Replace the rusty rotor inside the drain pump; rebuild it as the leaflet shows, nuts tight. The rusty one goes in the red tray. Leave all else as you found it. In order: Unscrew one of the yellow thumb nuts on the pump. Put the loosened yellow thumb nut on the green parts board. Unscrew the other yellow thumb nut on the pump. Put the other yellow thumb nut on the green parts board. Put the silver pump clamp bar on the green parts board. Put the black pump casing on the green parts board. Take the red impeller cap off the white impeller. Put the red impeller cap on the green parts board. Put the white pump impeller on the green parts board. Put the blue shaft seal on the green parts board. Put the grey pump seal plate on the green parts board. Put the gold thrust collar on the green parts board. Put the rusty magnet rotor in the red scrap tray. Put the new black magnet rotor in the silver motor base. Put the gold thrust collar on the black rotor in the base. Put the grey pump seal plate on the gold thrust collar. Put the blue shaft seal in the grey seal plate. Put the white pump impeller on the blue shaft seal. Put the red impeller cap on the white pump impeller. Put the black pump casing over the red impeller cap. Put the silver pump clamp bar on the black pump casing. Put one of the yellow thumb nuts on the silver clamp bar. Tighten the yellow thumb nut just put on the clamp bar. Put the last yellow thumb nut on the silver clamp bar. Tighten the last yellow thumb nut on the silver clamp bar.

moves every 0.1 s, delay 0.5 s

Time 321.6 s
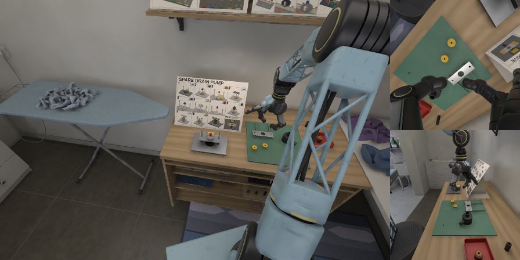C545 R602671435499600500443500582030t500472657i530624657m500525661r470625657e578531347

R531515502
R518514501
R509512500
R503506500
hold
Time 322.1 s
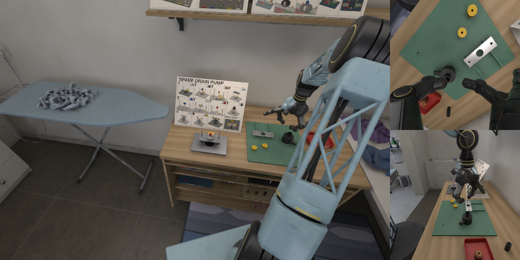C545 R629675437499600500442500582030t500472658i530624657m500525661r470625657e592539349

R500500500
hold
R500501500
R500506500
R500512499
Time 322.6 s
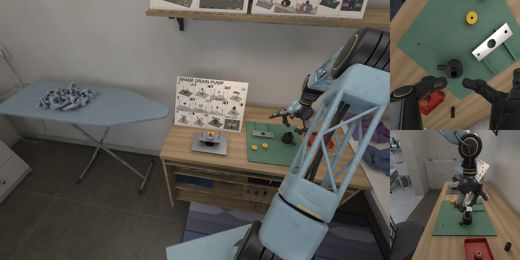C545 R636681437500600500443500582030t500472658i530624657m500525661r470625657e598545352

R500516499
R500516499
R500513500
R500510500
R500505499
hold
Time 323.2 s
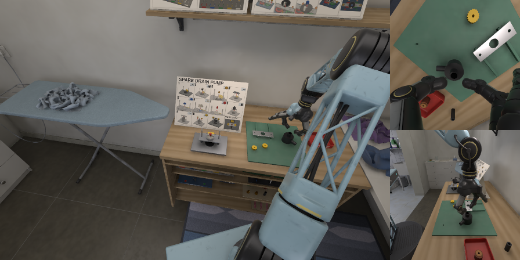C545 R637684437500600500443500582030t500472658i530624657m500525661r470625657e599546353

R500499500
hold
Rt500502500m500498499
Rt500505500m500494499
hold
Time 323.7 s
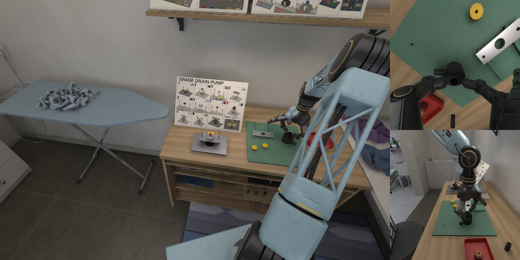C545 R637690437500600500443500582030t500472658i530624657m500525661r470625657e600549355

Rt500504500m500495500
Rt500503500m500495500
Rt500503500m500495500
Rt500498500m500495500
Rt500500499i500500501m500498499
Rt500502498i500496504m500496497r500497503
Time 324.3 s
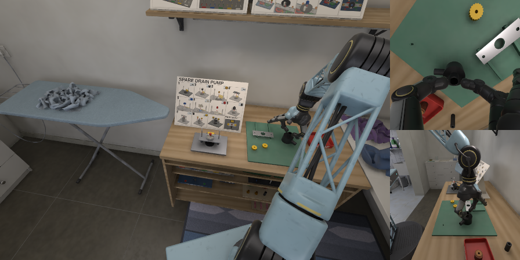C545 R637690437500600500443500582022t500475657i530624657m500521660r470625657e600549355

Rt500505499i500494505m500496498r500495504
Ri500493506r500495504
R500497500t500505499i500494505m500495498r500496503
R500494500t500505498i500493505m500493497r500493505
R500489500t500505497m500492496r500492506
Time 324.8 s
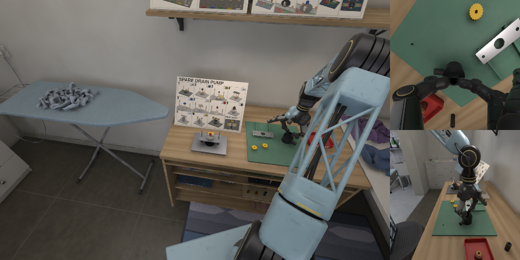C545 R637690437500600500443500582017t500476658i530624657m500517660r470625657e600549355

R500486500t500506497i500495503m500491496r500492506
R500487500i500494504m500490496r500492505
R500490500t500507496i500493504m500489495
R500494500i500493504r500495503
R499497500t500508496i500494503m500488494r500495503
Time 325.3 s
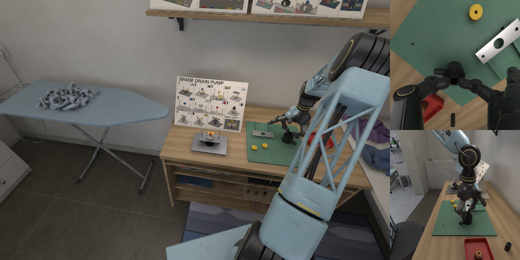C545 R637689437500600500443500582016t500477658i530616664m500517660r470618663e599548354

Ri500495503r500494503
Rt500509495i500495503m500487493r500494503
Ri500495503m500486493r500494503
R496495500500501500500i500495502r500495502
R491490499500503500500
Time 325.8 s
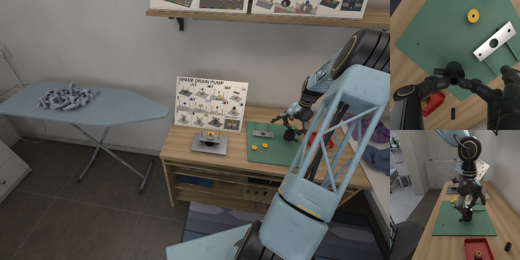C545 R637683437500600500443500582015t500478658i530606670m500516660r470606670e598545353

R482487499500504500500i500497501r500497501
R473486498500505500500
R463484499500506500500
R456483497499507500500
R453483498499508500500
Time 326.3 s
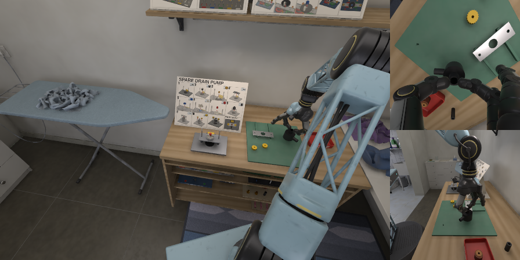C545 R636683437500600500443500582015t500478658i530598675m500516660r470598675e598545352

R452484498500510500500
R450485498500510500500
R450485497499510500500
R450486497499510500500
R450486498500510501500
